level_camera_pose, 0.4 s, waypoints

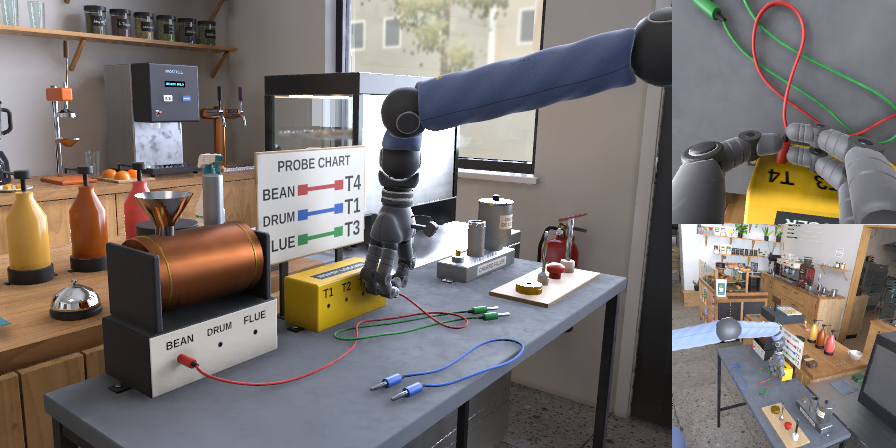R 108 357 1152, -5 100 3, -57 0 -82, 3, tips 0 -13 157, 15 12 159, -15 14 161. Base. Camera 397, 0 19 98, 100 -1 0
R527589538495600503443500418003t500500500i500500500m500500500 B500500500

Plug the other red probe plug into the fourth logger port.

R527589538495600503443500418021t500490502i500510501m500508500
